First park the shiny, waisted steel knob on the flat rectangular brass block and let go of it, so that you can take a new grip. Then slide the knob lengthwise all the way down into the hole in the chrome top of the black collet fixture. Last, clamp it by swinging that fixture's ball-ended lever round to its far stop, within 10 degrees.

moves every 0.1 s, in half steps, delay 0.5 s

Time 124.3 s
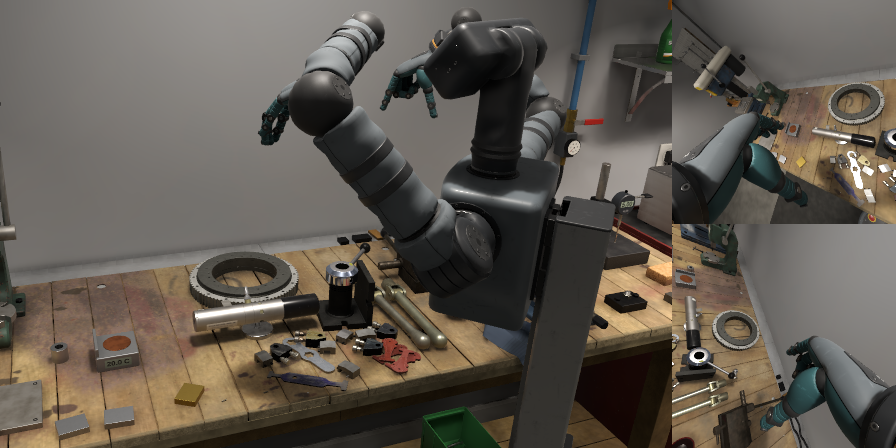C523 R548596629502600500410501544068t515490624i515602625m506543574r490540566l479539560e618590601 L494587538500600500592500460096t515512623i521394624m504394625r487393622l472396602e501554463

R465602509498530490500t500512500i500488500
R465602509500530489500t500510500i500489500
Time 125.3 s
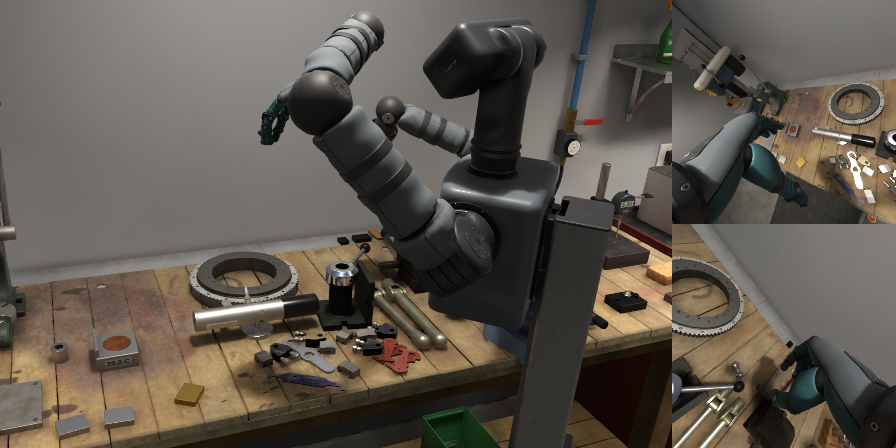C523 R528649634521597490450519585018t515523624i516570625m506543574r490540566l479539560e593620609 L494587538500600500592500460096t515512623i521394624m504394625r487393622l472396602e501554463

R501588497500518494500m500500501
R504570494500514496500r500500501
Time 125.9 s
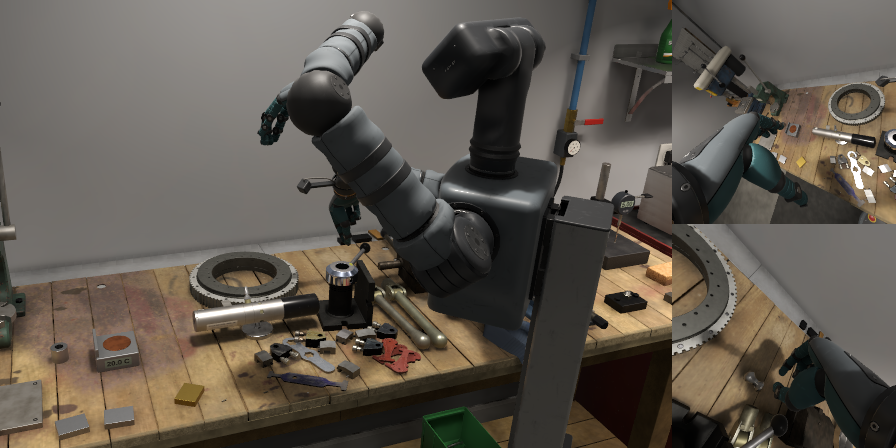C523 R520682636528594482480524595008t515530623i516563624m506543573r490541565l479539559e577635603 L494587538500600500592500460096t515512623i521394624m504394625r487393622l472396602e501554463

hold
hold
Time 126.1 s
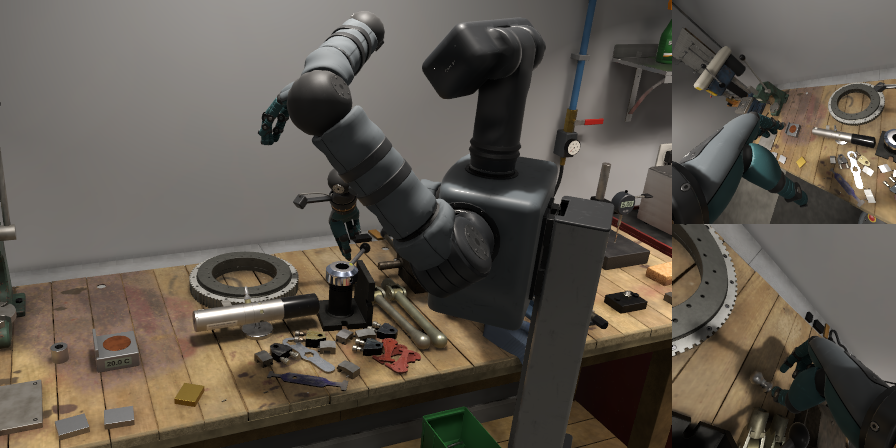C523 R520688636528594481485524596014t515526624i515568625m506544574r490541566l478539560e576637602 L494587538500600500592500460096t515512623i521394624m504394625r487393622l472396602e501554463

hold
hold
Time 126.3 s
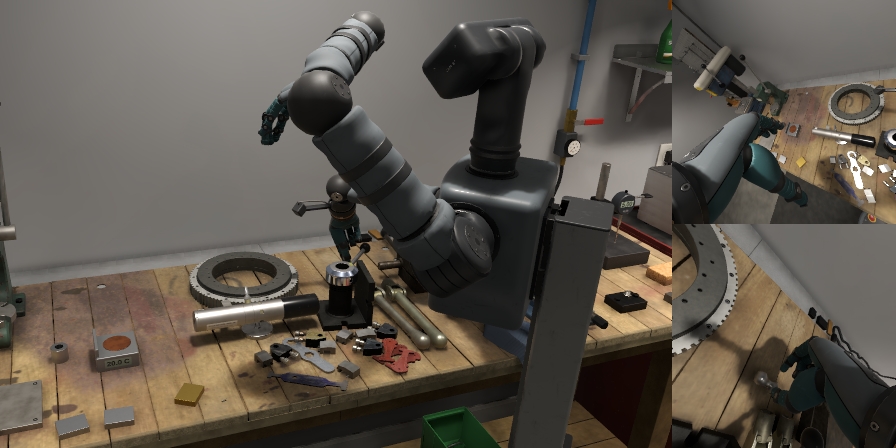C523 R521691635529594480487524596016t515525624i515568625m506544574r490540566l478539560e576638601 L494587538500600500592500460096t515512623i521394624m504394625r487393622l472396602e501554463

R502500495
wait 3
R505514496
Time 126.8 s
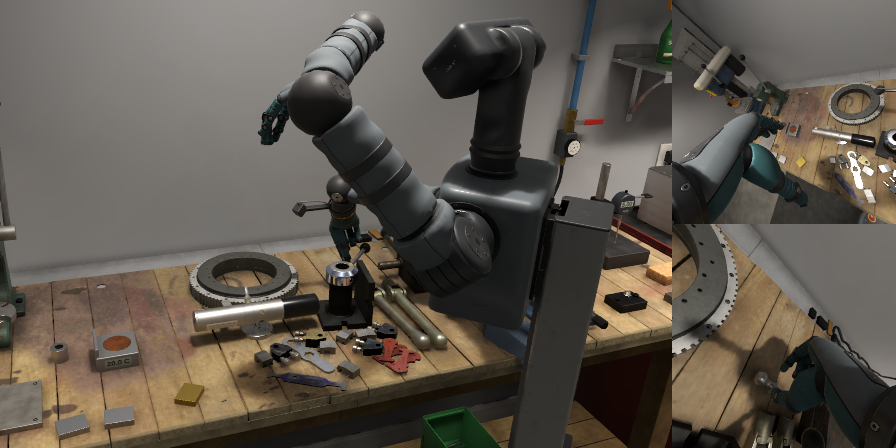C523 R521691635528594480486524596016t515525624i515568625m506544574r490540566l478539560e576638601 L494587538500600500592500460096t515512623i521394624m504394625r487393622l472396602e501554463

R510528492
R512536491500502500500
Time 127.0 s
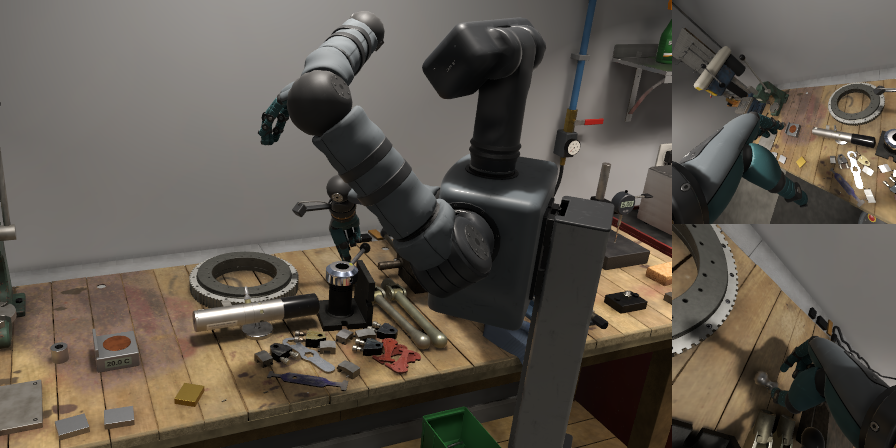C523 R521691635528594480486524596016t515525624i515568625m506544574r490540566l478539560e576638601 L494587538500600500592500460096t515512623i521394624m504394625r487393622l472396602e501554463

R512536491
R512534491
R510528492
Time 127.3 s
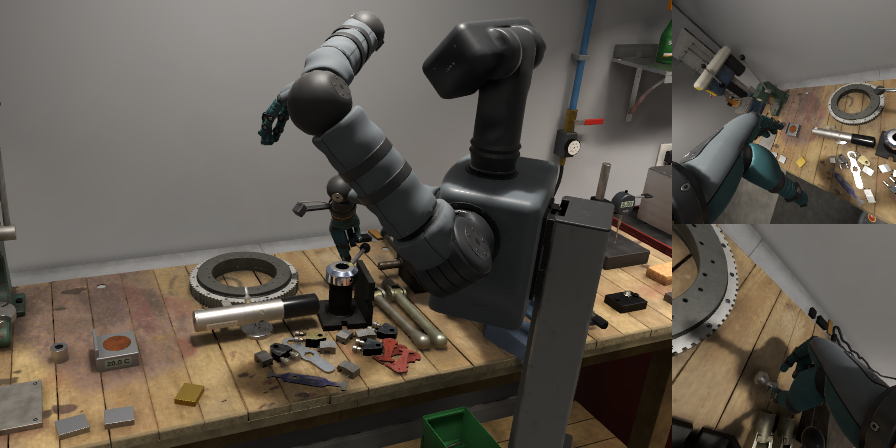C523 R521691635528594481486524596016t515525624i515568625m506544574r490540566l478539560e576638601 L494587538500600500592500460096t515512623i521394624m504394625r487393622l472396602e501554463

R506518493
hold
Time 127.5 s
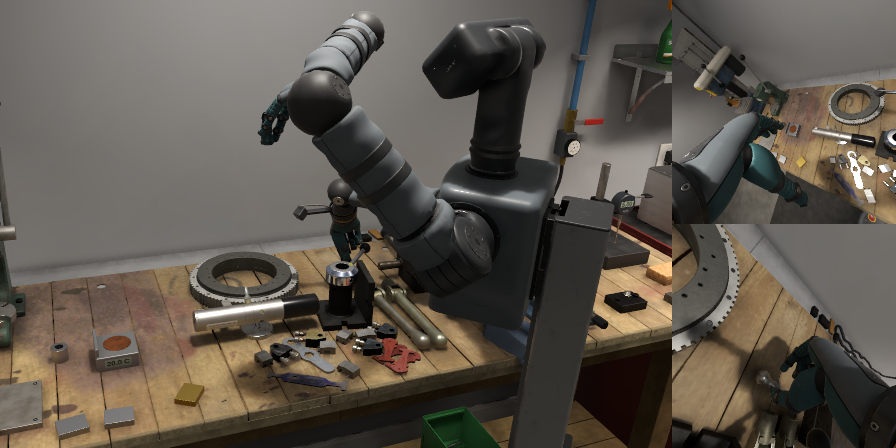C523 R522695634529594480487524596016t515525624i515568625m506544574r490540566l478539560e577640600 L494587538500600500592500460096t515512623i521394624m504394625r487393622l472396602e501554463

hold
Rt501504500i500498500
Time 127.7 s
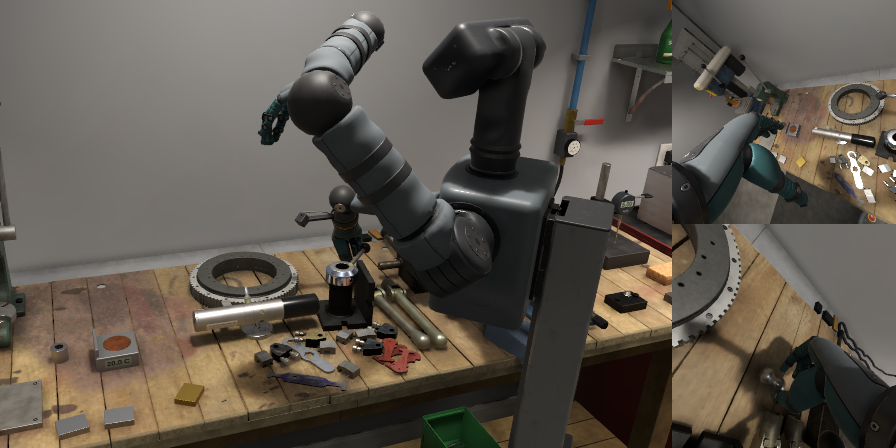C523 R523699634528594480487524596016t515525624i515568625m506544574r490540566l478539560e578641600 L494587538500600500592500460096t515512623i521394624m504394625r487393622l472396602e501554463

Rt500506500i500496500
hold
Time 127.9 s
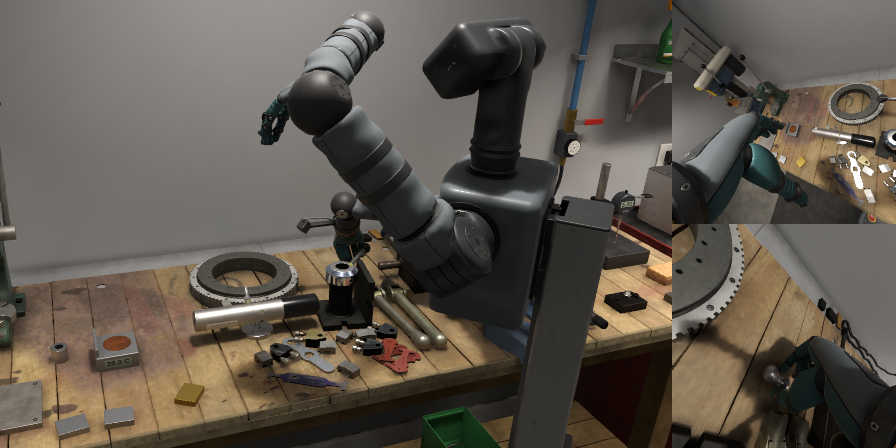C523 R524702633528594480487524596015t515525624i515568625m506544574r490540566l478539560e578641599 L494587538500600500592500460096t515512623i521394624m504394625r487393622l472396602e501554463

Rt500505500i500496500
Rt500504500i500496500
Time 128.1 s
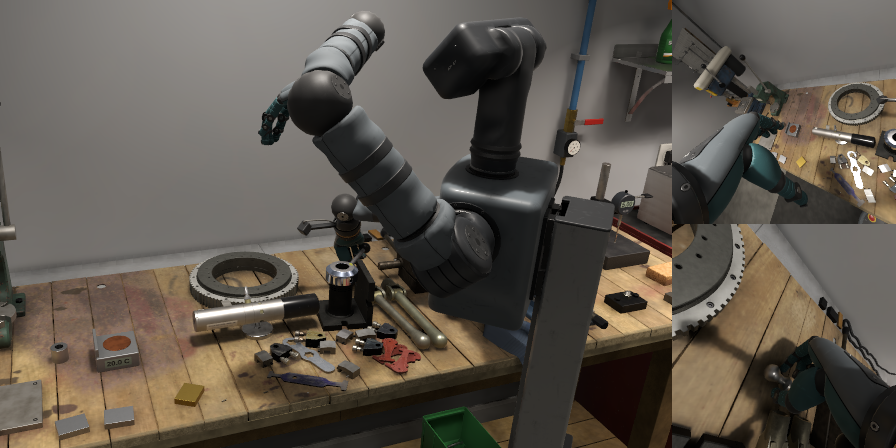C523 R524702633528594480487524596015t515525624i515568625m506544574r490540566l478539560e578641599 L494587538500600500592500460096t515512623i521394624m504394625r487393622l472396602e501554463

Rt500504500i500496500
Rt500504500i500496500
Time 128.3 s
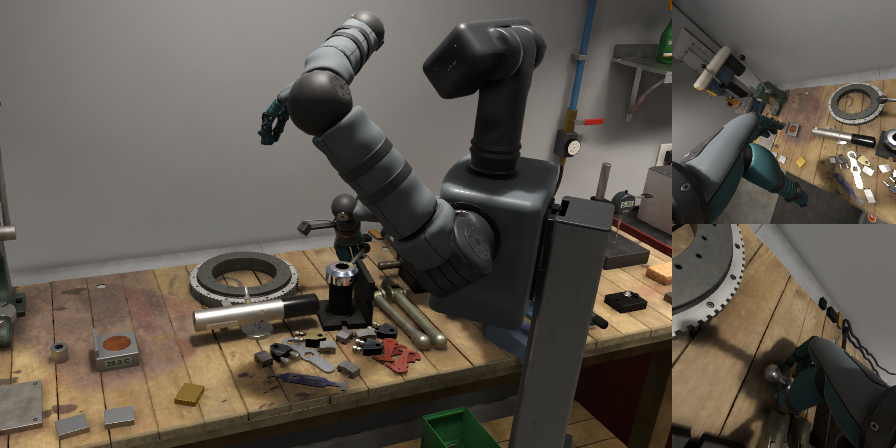C523 R524702633528594480487524596012t515528624i515566625m506544574r490540566l478539560e578641599 L494587538500600500592500460096t515512623i521394624m504394625r487393622l472396602e501554463

Rt500501500i500499500
Rt501506498i501494498m500500499r500500499l500500499
